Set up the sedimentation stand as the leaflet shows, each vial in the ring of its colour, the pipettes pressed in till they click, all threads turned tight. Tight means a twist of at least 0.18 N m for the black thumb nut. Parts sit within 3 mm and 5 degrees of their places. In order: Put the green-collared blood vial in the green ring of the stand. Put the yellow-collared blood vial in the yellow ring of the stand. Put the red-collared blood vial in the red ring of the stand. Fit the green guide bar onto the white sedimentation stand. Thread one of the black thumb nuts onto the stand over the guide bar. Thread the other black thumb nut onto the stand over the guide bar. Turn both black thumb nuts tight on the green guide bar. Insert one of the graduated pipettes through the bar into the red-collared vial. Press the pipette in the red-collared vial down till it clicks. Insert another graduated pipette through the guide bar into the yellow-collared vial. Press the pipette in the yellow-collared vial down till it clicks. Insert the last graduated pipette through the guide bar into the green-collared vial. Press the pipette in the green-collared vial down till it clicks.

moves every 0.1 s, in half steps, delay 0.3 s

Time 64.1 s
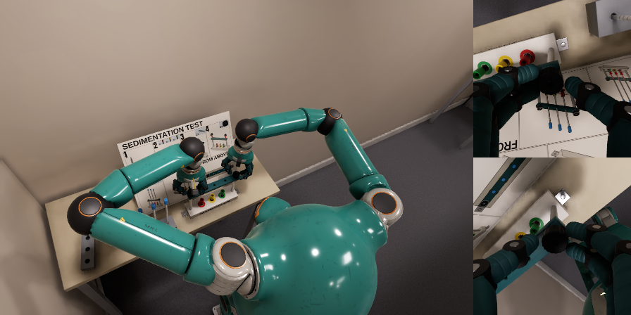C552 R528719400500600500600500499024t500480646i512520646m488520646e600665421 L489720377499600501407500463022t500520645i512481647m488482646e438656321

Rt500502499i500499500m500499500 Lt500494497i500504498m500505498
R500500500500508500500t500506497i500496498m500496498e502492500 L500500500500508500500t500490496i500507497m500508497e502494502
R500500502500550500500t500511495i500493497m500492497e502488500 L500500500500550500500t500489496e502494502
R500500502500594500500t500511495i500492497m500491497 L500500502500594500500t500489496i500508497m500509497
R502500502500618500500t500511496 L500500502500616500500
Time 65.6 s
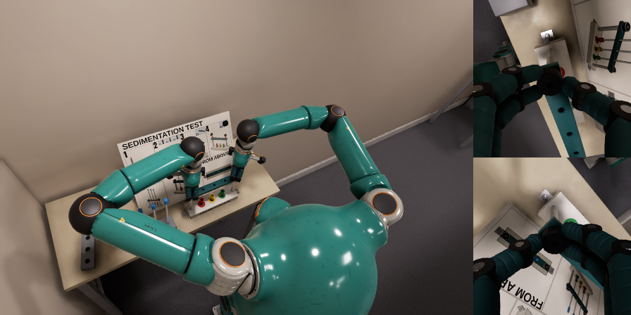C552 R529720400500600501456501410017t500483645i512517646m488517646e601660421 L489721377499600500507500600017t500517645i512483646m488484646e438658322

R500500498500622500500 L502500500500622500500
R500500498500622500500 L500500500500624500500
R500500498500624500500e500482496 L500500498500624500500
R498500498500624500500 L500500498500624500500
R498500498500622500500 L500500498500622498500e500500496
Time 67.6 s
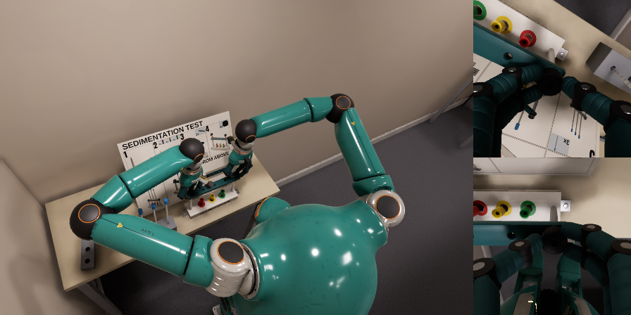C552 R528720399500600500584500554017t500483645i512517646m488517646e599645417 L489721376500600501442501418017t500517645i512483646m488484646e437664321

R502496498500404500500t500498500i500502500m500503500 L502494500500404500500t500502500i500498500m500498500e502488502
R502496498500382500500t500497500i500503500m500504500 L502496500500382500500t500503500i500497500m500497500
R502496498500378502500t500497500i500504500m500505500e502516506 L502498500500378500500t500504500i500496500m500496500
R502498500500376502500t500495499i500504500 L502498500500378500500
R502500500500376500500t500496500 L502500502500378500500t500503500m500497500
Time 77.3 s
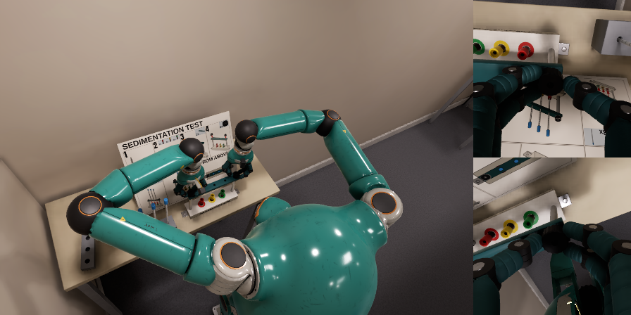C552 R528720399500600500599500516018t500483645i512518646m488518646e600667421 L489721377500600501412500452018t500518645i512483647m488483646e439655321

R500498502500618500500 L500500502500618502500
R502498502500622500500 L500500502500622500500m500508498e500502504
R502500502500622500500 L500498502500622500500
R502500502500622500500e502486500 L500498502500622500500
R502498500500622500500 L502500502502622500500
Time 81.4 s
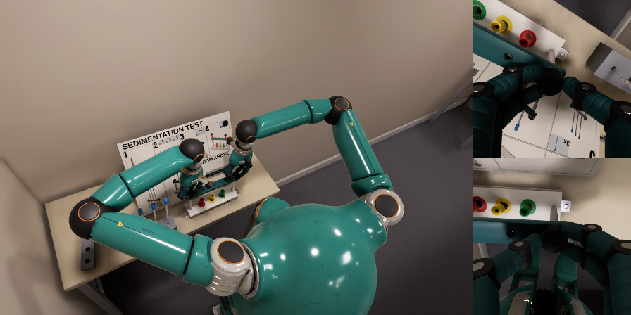C552 R528720399500600500582500558018t500482645i512517646m488518646e600649418 L489721377500600501443501418018t500518645i512483647m488483647e437663322

R502498498500390500500 L502498500498388500500t500505500i500495500m500495500
R502500500500386500500m500503500 L502500500498384500500
R504500500500388500500t500498500i500502500e502512504 L502500502500384500500e502490500
R504500500500386500500t500498501 L502500500502384500500
R502500500500386502500t500498501i500501501 L502498500502386500500
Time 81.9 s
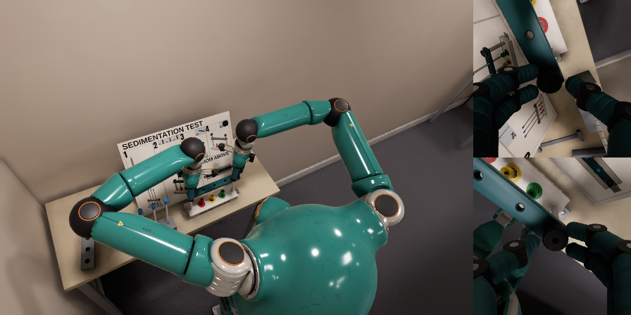C552 R528719399501600500511500599027t500478645i512522646m488522646e600653419 L490720376499600500525500403029t500523645i512478647m488477647e438662322

R502500500500388502500i500501501 L502500502500386500500
R502500502500388500500t500499500e502510504 L502500504500384500500
R500498504500388500500 L500500502500384500500
R500500502500388500500 L500500502500386500500e502488500
R500500502500386500500 L500500502500384500500
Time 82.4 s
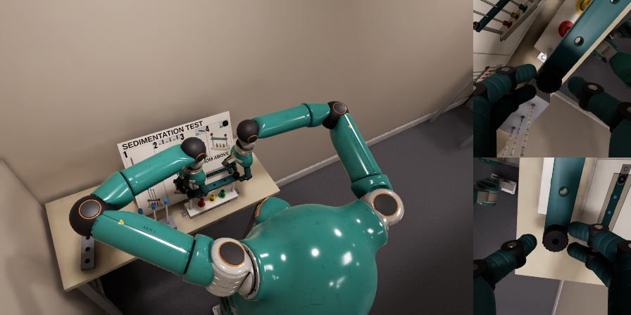C552 R529719399500600500420500560030t500476645i512523647m488523646e601656420 L490720377499600501597501475031t500524645i512477647m488476647e438660322

R500502502500388502500 L498500502500386500500
R500506502500388502500t500505500i500495500m500496500 L498504502500386500500t500496500i500505500m500506500
R498504502502388500500e498508502 L498504502500386500500
R498502502502412500500i500495500 L500502502500410500500t500496500i500505500m500506500
R498500500500458500500t500505500i500495500m500496500 L500500500500456500500t500496500i500505500m500506500
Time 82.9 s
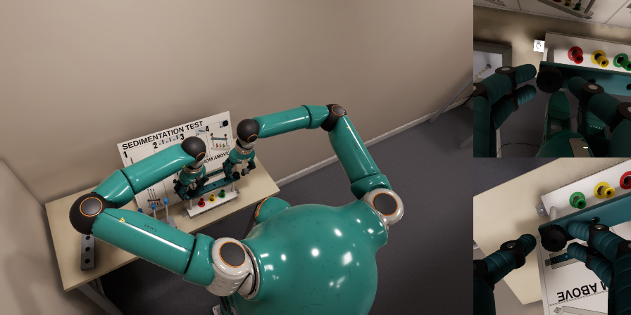C552 R529720400500600500408500461029t500476645i512523647m488522646e601661421 L490721377499600500569500572029t500524645i512477647m488477647e438658322

R500498500500488500500t500505500i500495500m500496500 L500500500500488500500t500496500i500500499m500501499
Rt500499500 Lt500496500i500499500
Rt500503499i500497499m500499500 Lt500498499i500503499m500505498
R500500500500526500500t500507497i500494497m500496498 L502500500500526500500t500494497i500508498m500509497
R502500498500570500500t500512495i500491496m500493497 L502500498500570500500t500491496i500511497m500512497e500498500
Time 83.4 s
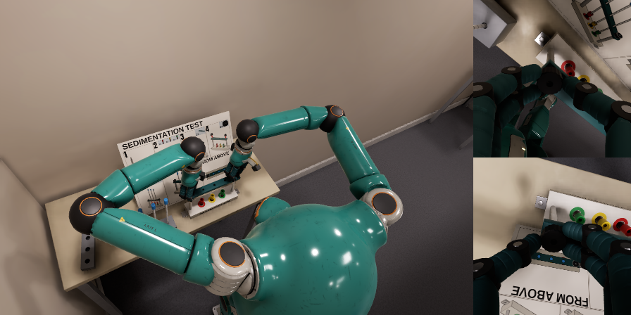C552 R529720400500600500430501428019t500481646i512518647m488517646e601661421 L490721377499600500535500594020t500518645i512481646m488481647e438658323

R502500498500600500500t500512495i500491496 L502500500500602500500t500490496
R502500498500610500500i500491497m500493498e500484498 L502498500500612500500
R500498498500612500500t500508498i500494498m500496499 L502498500502616500500
R500498498500612500500 L502498500502616500500
R500500498498610500500 L502500500500614500500e500502498
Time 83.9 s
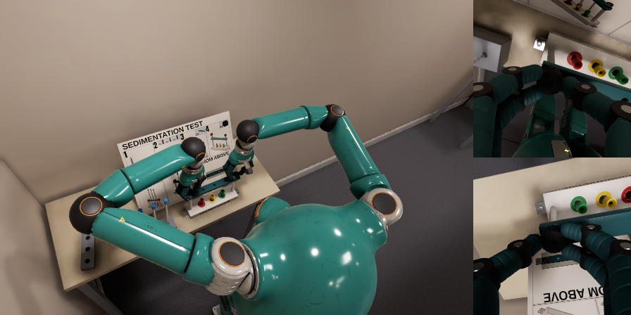C552 R529720400501600501401501483017t500483645i512516646m488516646e601660421 L490721377499600500584501554017t500517645i512483646m488484647e438659323

R500500498498612500500 L502500500500614500500
R500500498500612500500m500495498 L502498500500612500500
R498500498500612500500e496482498 L500498500500614498500
R498500498500612500500 L500498500500616498500e498502498
R498500498500610500500t500509496i500492497m500494498 L500498500500614500500
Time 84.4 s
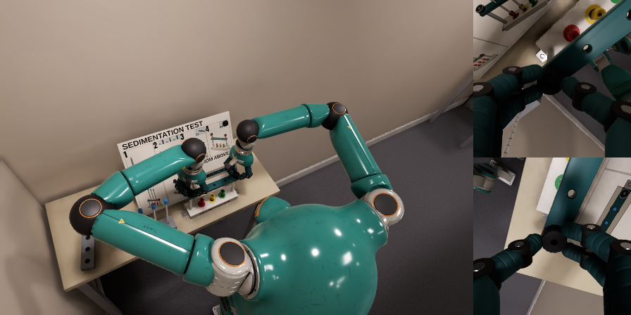C552 R529720399500600500434500575017t500483645i512517646m488517646e601657420 L490721376499600501589502455017t500517645i512483646m488483647e438660322

R498498500500610500500t500510496m500493498 L500498500500614500500
R498500500500612500500t500511496i500490497m500492498 L500500500500614500500
R498500500500612500500t500507497i500493498m500494498e497480492 L500498500500614498500e500502498
R498498502500612500500 L500498500500614500500
R498498502500588500500m500494498 L500498500500588500500
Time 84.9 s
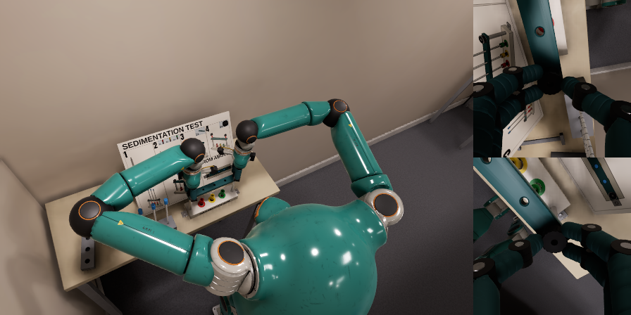C552 R528720399500600500531500595017t500483645i512517646m488517646e600652419 L489721376499600501504501400017t500517645i512483646m488484647e437662322

R500500500498544500500t500509497m500493498 L502500500500546500500
R500500500500512500500t500510496i500493497m500491497
Rt500511496i500492498m500490497
hold
Rt500505498i500496499m500495498 Lt500495499i500504499m500504499
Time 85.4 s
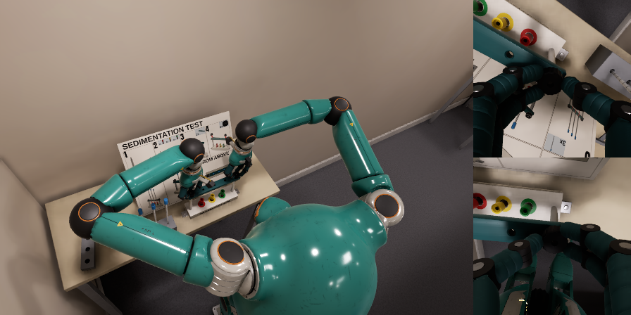C552 R528720399500600500579500561017t500483645i512516646m488518646e600650418 L489721377499600501446500416016t500518645i512483646m488485647e437663322

R502500498500498500500t500499500i500500499m500500501 L502498498500498500500t500501500i500501500m500501500
R502498498500486500500t500498500i500502500m500502500 L502498498500486500500t500501500i500498500m500498500
R502496498500466500500t500497500i500503500m500503500 L502496498500466500500t500502500i500497500m500497500
R504496498500452500500t500497500i500504500m500504500 L502496498498452500500t500503500i500496500m500496500
R502498498500448500500t500496500i500506500m500504500 L502498498500446500500t500505500i500495500m500494500
R502500500500448500500t500496500m500502500 L502500500500446500500t500503500m500494499e500492500
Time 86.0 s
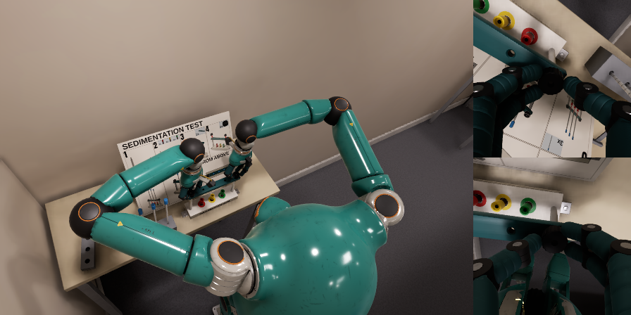C552 R528720399500600500571500570021t500481645i512518647m488520647e600650418 L489721376499600501456501410021t500520645i512482647m488482647e437663322

R502502500500446500500e500504502 L500502500500446500500t500502500m500496499
R502502500500448500500t500509500i500490500m500491500 L500502500500448500500t500491500i500510500m500508500
R500500500500448500500t500511500i500488500m500488500 L502500500500448500500t500497499i500503499m500503499
R500502500500460500500t500504500i500498500m500498500 L502500500500458500500t500487496i500511497m500511497
R500500500500480500500t500508496i500493496m500494497 Lt500496500i500501500m500501500
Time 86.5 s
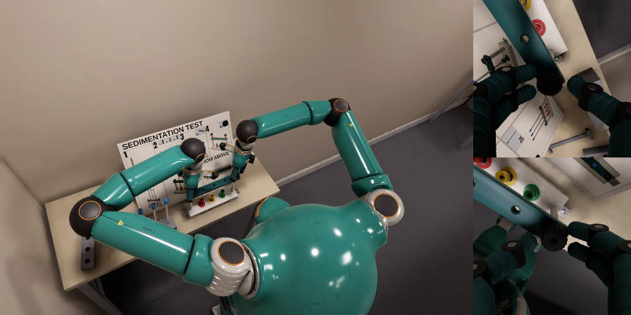C552 R529720399500600500530500595027t500478645i512522647m488522647e600652419 L490721376499600501504501400027t500522645i512479647m488477647e438661322

Rt500519490i500484492m500487493 Lt500499500i500501500m500502500
Rt500522489i500481492m500484493 L500498500500500500500t500487495i500510497m500512496
R500500500500500500500t500522489m500484493 Lt500476487i500520491m500522491
R500498500t500524487i500479491m500482492 Lt500480490i500516493m500519493
Rt500527485i500477490m500480491 L498500500t500479491i500516494m500519493
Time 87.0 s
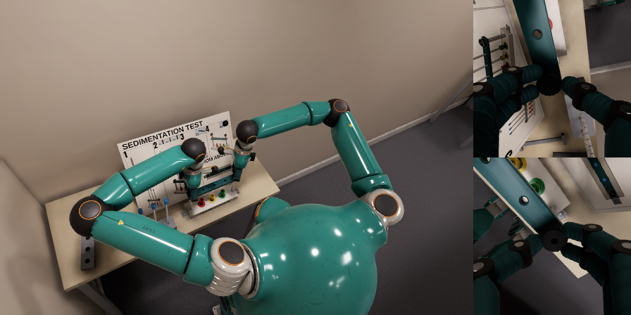C552 R529720399501600500512500599016t500484644i512517646m488516645e600653420 L490721376499600501523501403017t500516644i512484646m488481646e438661322

R500498500500518500500t500528484i500476489m500479490 L498500500500518500500t500480491
R500498500500548500500 L498500500500548500500
R498498500500568500500t500525486i500478490m500480491 L498500500500568500500t500477488i500519492m500521491
R498498500500572500500t500526486i500477490e500484496 L498500500500572500500t500474486i500522490m500522490
R498498500500566500500t500527485m500479491 L498500500500566500500t500471484i500524489m500524489e500498496
R500498500500558500500i500476489 L498500500500558500500
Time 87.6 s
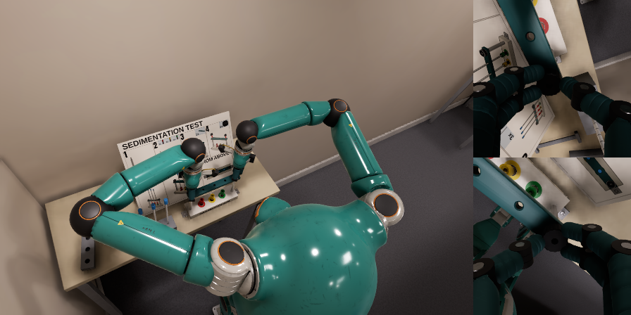C552 R529720399500600500540500592015t500484644i512517646m488516645e600652419 L490721376499600500494500400015t500516644i512485646m488483646e438662322

R500498500498544500500 L500500500500544500500
hold
R500498500500508500500
hold
hold
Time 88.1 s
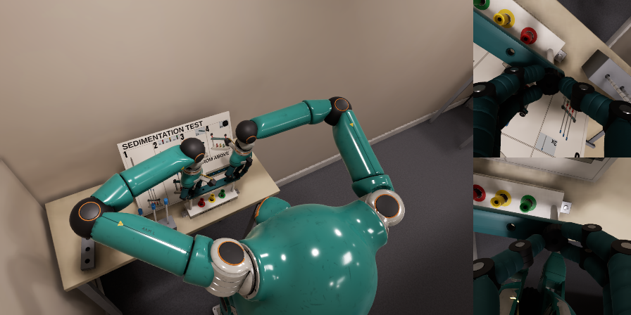C552 R528720399500600500574500567014t500485644i512517646m488515645e600650418 L489721376499600500453500412014t500515644i512485646m488483646e438662322

R500496500t500514494i500488496m500489496 L500500502t500485493i500513495m500513495
Rt500499500i500499500m500499500 L500498502t500501500i500501500m500501500
Rt500499500i500501500m500501500 L500498502502504500500t500501500i500499500m500498500
R502494500t500498500i500503500m500502500 L502496500m500499500
R502484500t500497500i500504500m500503500 L500482500
R504474502t500494500i500506500m500506500 L498462498500500500500
R517470515t500493501i500506500 L496438494500492500500i500498500
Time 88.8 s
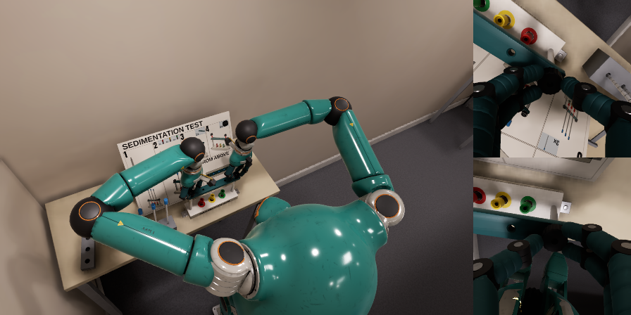C552 R528720399500600500575500566019t500482644i512518646m488518646e600649418 L490720376499600501452500412018t500518644i512483647m488482646e438662322

R537468531i500504500m500505500 L489422487500478498500t500502501
R558462548 L469422466500450498500t500503501
R571458559 L450432446500424500500
R577456564t500499500 L438448431500414500500t500502501i500499500m500499500
R579456566 L438462431498418500500
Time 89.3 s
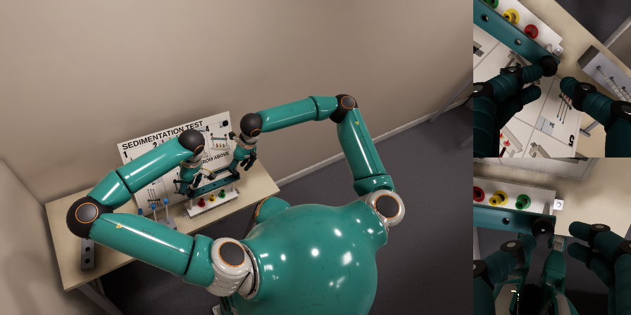C552 R534712403500600500575500566033t500475645i512525647m488524646e609646419 L487706374500600501462501407018t500517644i512482646m488482646e437655315

R579458566e584484495 L449474444498440500500
R575460560e572484492 L467484464500466500500
R556470546 L485492483500486500500
R534480529
R515490515
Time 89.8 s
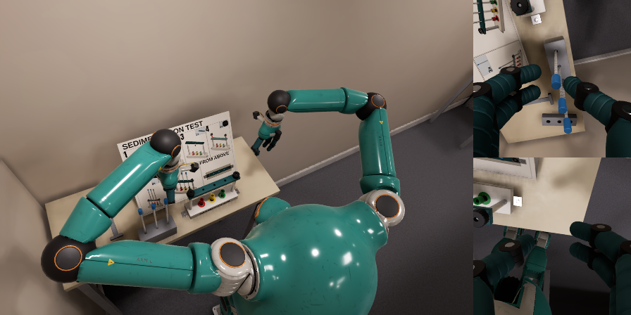C552 R555700420500600500575500566034t500474645i512525647m488525646e632642419 L473695358499600501527501404022t500520645i512481646m488481646e439648291

hold
R500500500 L498502500
hold
hold
L500508500
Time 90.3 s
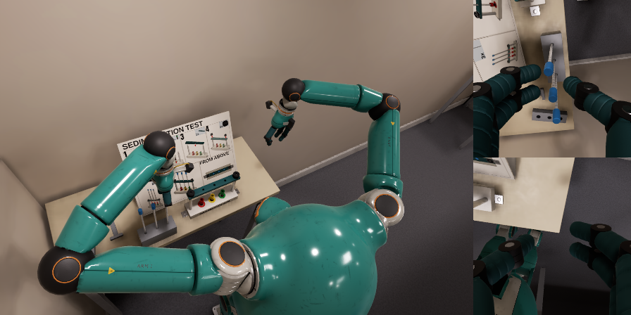C552 R561697426500600500575500566034t500474645i512525647m488525646e636642419 L472694357500600501531501405022t500520645i512481646m488481646e439648290

L500520500t500496500i500504500m500503500
L500530502t500495500m500504500
L500534502500498500500t500495500i500504500m500504500
L500532502t500495500i500504500m500504500
L500524500t500495500i500504500m500504500
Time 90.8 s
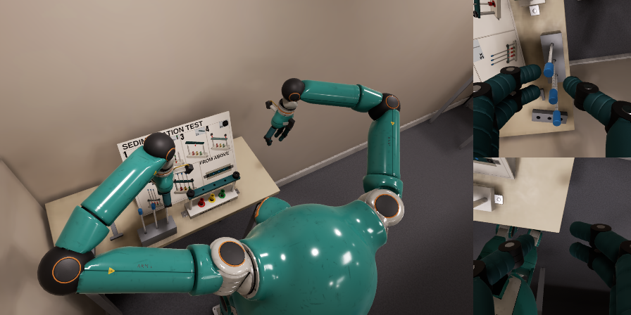C552 R561697426500600500575500566034t500474645i512525647m488525646e636642419 L471697357500600501531501405019t500518646i512483646m488482646e439649290

L502514500t500495500i500504500m500504500
Lt500495500i500504500m500504500
L500500500t500495500i500504500m500504500
Lt500497500i500505500m500505500
Lt500501500i500505500m500499500
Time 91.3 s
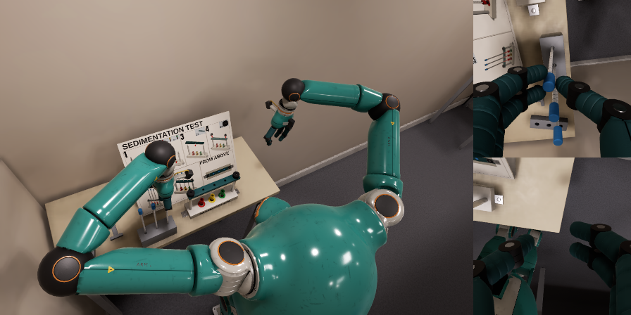C552 R561697426500600500575500566034t500474645i512525647m488525646e636642419 L472703357500600501531501405005t500510646i512488646m488488646e438650290

Li500506500m500499500
Lt500495498i500501499m500503499
Lt500492497i500502498m500505498
L500502500t500494498i500501498m500504499
Li500503499
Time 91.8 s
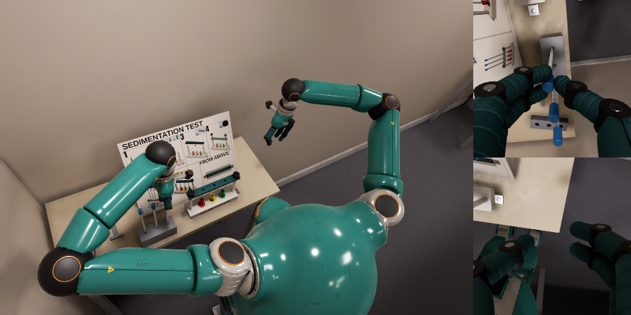C552 R561697426500600500575500566034t500474645i512525647m488525646e636642419 L472703357500600501531501405003t500510646i512493647m488488647e438650290

Li500503499m500504499
hold
hold
L498484500t500495498m500505498
L500464500e504490504
L502430502e505484512
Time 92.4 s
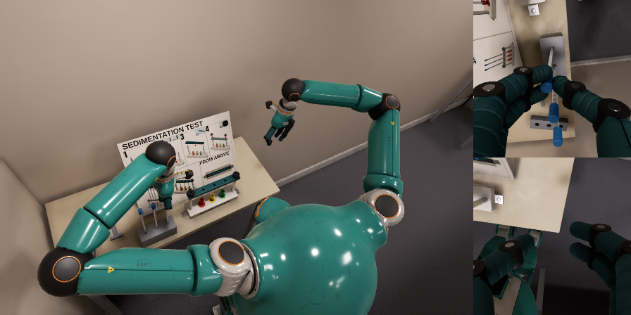C552 R561697426500600500575500566034t500474645i512525647m488525646e636642419 L472703357500600501531501405000t500508646i512492647m488489647e438650290

L504404504498498500500e502480522
L513394511498494500500
L526394524500492500500t500494498i500504498m500505498
L543404541500488500500
L560420553498486500500e516466601
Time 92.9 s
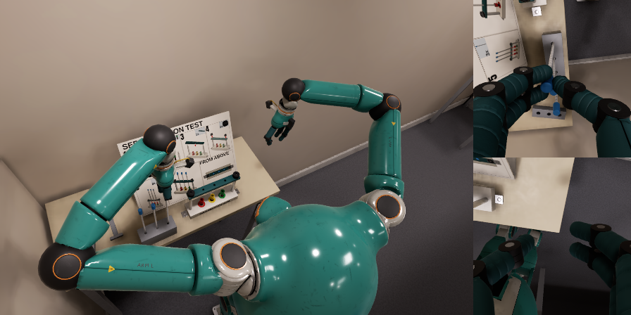C552 R561697426500600500575500566034t500474645i512525647m488525646e636641418 L473684358499600500534501406000t500508646i512492647m488489647e439646294

L573438566498486500500i500503499m500506498e532448600
L578456570500488500500e541446589
L571480561502490500500e538460569
L554508548500492500500
L530526530500494500500
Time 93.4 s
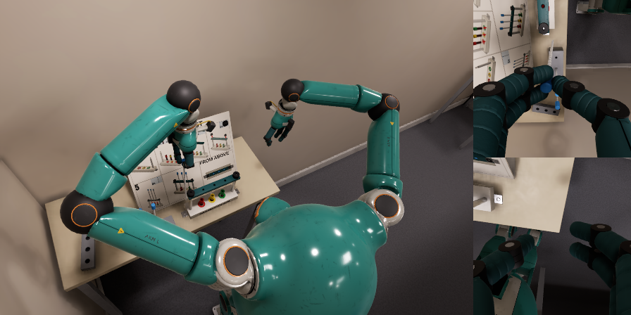C552 R561697426500600500575500566034t500474645i512525647m488525646e636642419 L489664373499600500544500410000t500507646i512493646m488489647e445635320

L513532515
L502522502
hold
hold
Li500501499m500507497
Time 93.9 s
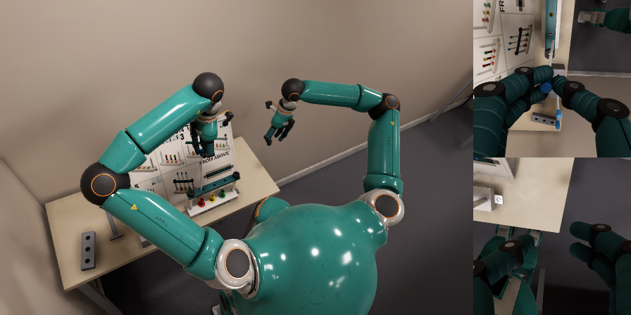C552 R561697426500600500575500566034t500474645i512525647m488525646e636642419 L497669380499600500548501412000t500507646i512493646m488489647e449634328

L500500502
L506500504502498500500
L513500507504498502500t500494497i500502499m500505498
L515500507504500504500
L515500507502502504500
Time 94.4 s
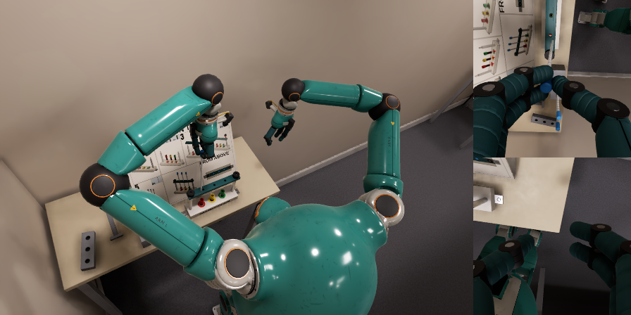C552 R561697426500600500575500566034t500474645i512525647m488525646e636642419 L497669380499600501549501413000t500507646i512493646m488489647e449634328

L508502505502500502500
L502504502
L500510500
L500516500
L500518500
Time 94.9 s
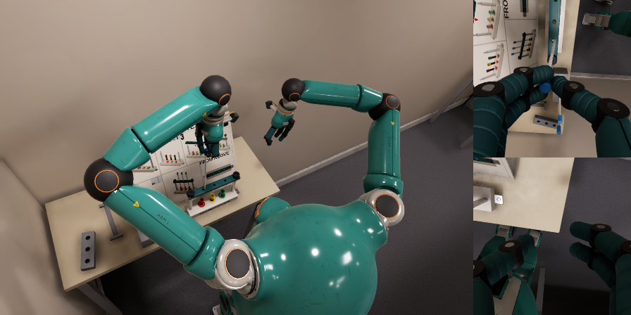C552 R561697426500600500575500566034t500474645i512525647m488525646e636642419 L500669382497600503549504413000t500507645i512493646m488489647e450634330

L500514500
L500512500
hold
L498510500
hold
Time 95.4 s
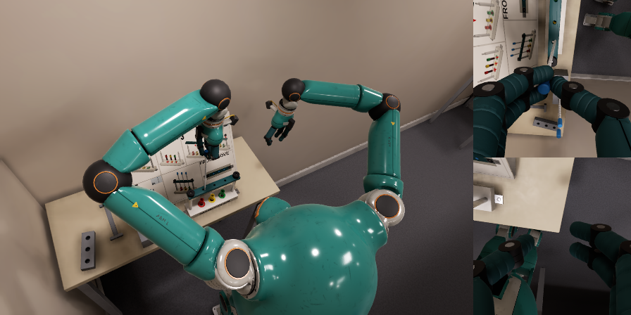C552 R561697426500600500575500566034t500474645i512525647m488525646e636642419 L500671382497600504548505413000t500505644i512493645m488489646e449635330

hold
L496500498
L494494498498500500500
L486492495496502498500
L479490492494502496500
L483494493
L494498498498500498500
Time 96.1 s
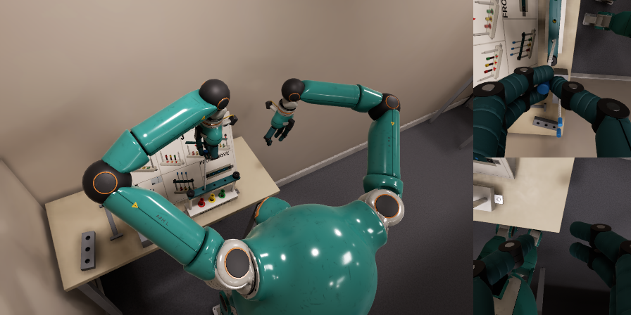C552 R561697426500600500575500566034t500474645i512525647m488525646e636642419 L499671382497600503548504413000t500505644i512493645m488489647e449635330

hold
hold
L508500501502500504500
L514500503505500508500
L520500502505500508500
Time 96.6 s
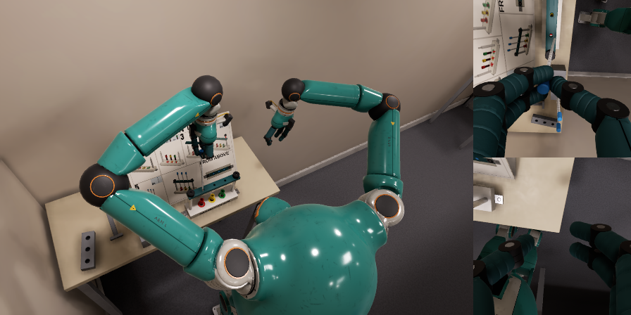C552 R561697426500600500575500566034t500474645i512525647m488525646e636641419 L497670381499600500548500412000t500505644i512493645m488489647e448635328

L518502503505500508500e511488509
L510502503e508488503
hold
L500504500
L500508500
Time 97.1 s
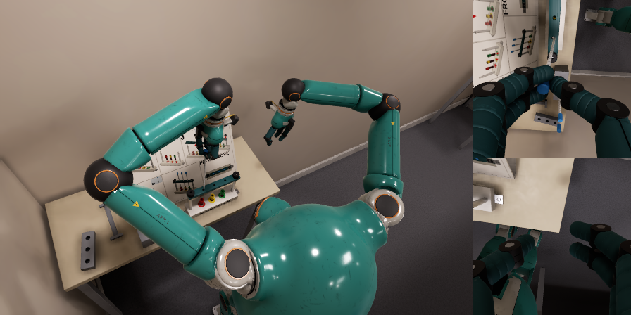C552 R561697426500600500575500566034t500474645i512525647m488525646e636641419 L500670381493600504548507412000t500505644i512493645m488489647e451633331

L500516500
L500520500
L500514500
hold
hold
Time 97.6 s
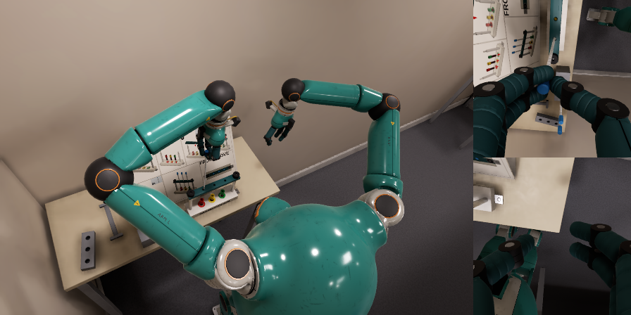C552 R561697426500600500575500566034t500474645i512525647m488525646e636642419 L500672381493600504548507412000t500505644i512493645m488489647e450634331

hold
hold
hold
L500520500
L500540500
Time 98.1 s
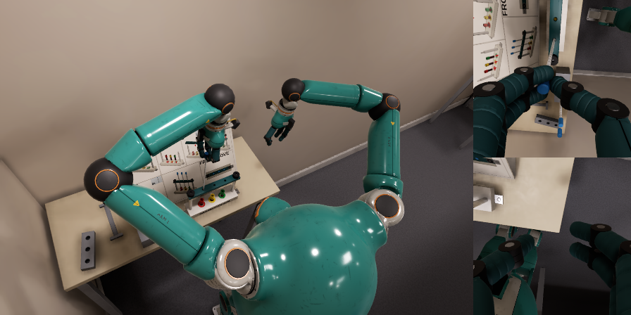C552 R561697426500600500575500566034t500474645i512525647m488525646e636642419 L500674381493600504548507412000t500505644i512493645m488489647e450634331

L498558500
L500566500
L500562500
L500554500
L500550500e494514500
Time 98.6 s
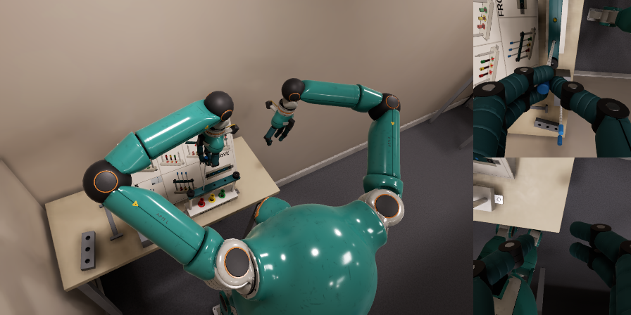C552 R561697426500600500575500566034t500474645i512525647m488525646e636642419 L500683381493600504547507412000t500505644i512493645m488489647e448639331

L500550500
L498546500
L500536500
L500520500
hold
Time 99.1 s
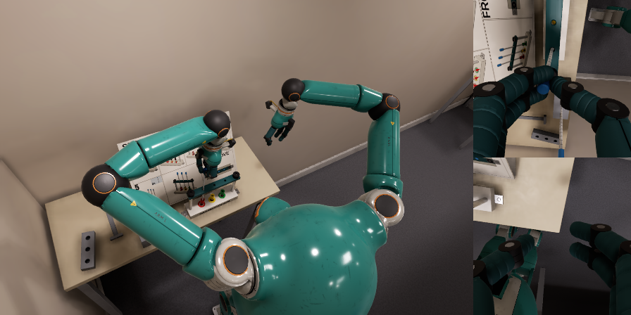C552 R561697426500600500575500566034t500474645i512525647m488525646e636642419 L500697381493600504547507412000t500505644i512493645m488489647e446644332

hold
L500500500t500497499
L500498500t500504501i500495501m500499500
Lt500518502i500483502m500487501
L500502500t500526501i500475501m500480500
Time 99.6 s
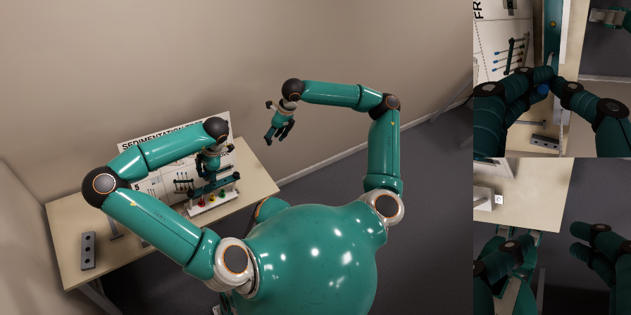C552 R561697426500600500575500566034t500474645i512525647m488525646e636642419 L500701381493600504547507412000t500505644i512493645m488489647e445645332

L498516504498498498500t500524500i500476501m500480499
L496534506i500484500
L495550508498500494500i500493500m500494500
L497562508497500490500i500498500
L496570504497500492500
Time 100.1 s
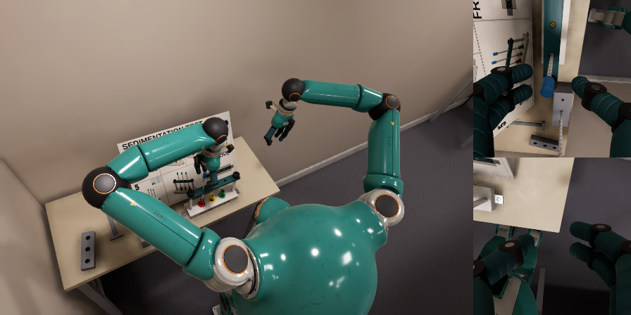C552 R561697426500600500575500566034t500474645i512525647m488525646e636642419 L500704382494600503548505412046t500532646i512469647m488468646e445647333

L498570502498500496500e494530504
L500556500
L500540500
L500530500
L500530498
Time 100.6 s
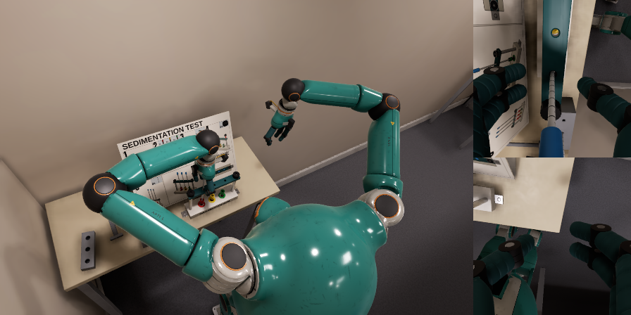C552 R561697426500600500575500566034t500474645i512525647m488525646e636641419 L500721383499600501548501412051t500534645i512467647m488466647e443655334

L498538496
L496544496
L498502502500500500500
L496502502
hold
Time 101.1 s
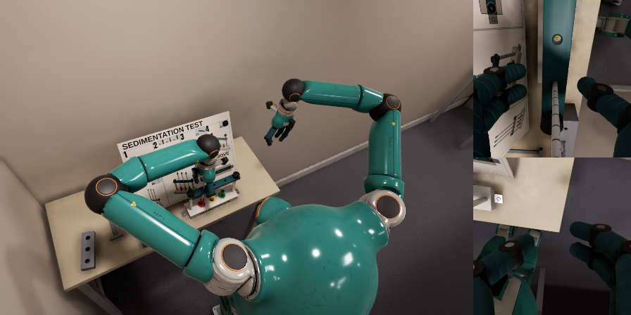C552 R562697426500600500575500566034t500474645i512525647m488525646e636641419 L500723384500600502548502412051t500534645i512467647m488466647e443656334

hold
hold
L500504500
R498502502 L500502500
L500500498
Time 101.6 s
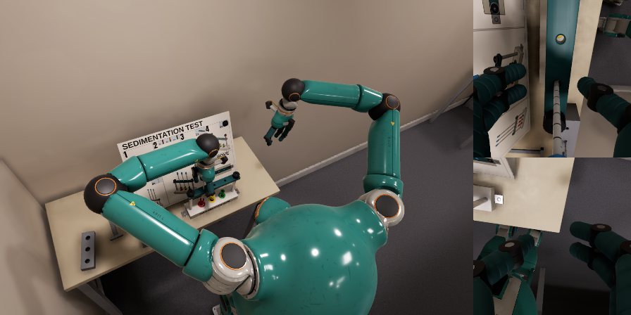C552 R561697426500600500575500566034t500474645i512525647m488525646e636642419 L500722384500600503548503412051t500534645i512467647m488466647e443656334

L500498498
L500492500498500500500
L500478500496500500500
L500460500
L500446500
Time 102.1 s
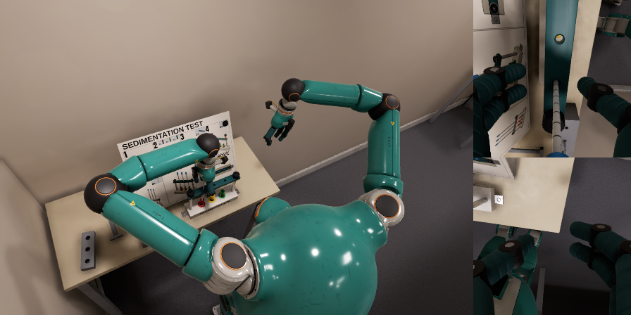C552 R561697426500600500575500566034t500474645i512525647m488525646e636642419 L500721384500600502548502412051t500534645i512467647m488466647e443656334

L500444500t500492500i500509500m500509500
L500448500t500488500i500512500m500512500
L500440498t500488500i500512500m500512500e507468491
L500414496t500497499i500502499m500502499e509458489
L502406480t500494499i500505499m500505499e508456479
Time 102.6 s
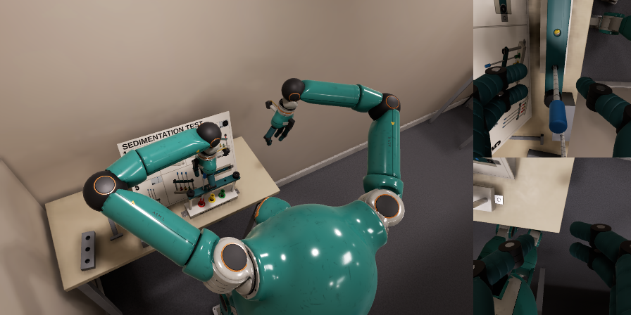C552 R561697426500600500575500566034t500474645i512525647m488525646e636641419 L500709384499600501548501412038t500528646i512473647m488473647e444650333

L506426453t500499500i500502500m500502500e499466466
L500452428t500495499i500504499m500504499
L489480415498502498500t500496499i500504499m500504499
L461490417t500499500i500501500m500501500
L424492428t500498500i500502500m500502500
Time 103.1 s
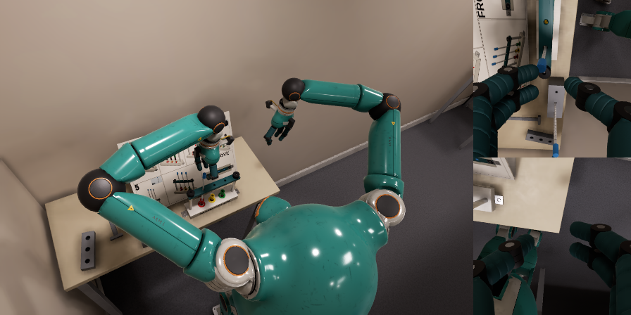C552 R561697426500600500575500566034t500474645i512525647m488525646e636641418 L500689375499600501548501412024t500521645i512480646m488480646e445641325

L397492442500502500500t500501501i500499501m500499501
L386494457t500497500i500502500m500502500
L389506467t500502501i500499501m500499501
L400522474
L424536482
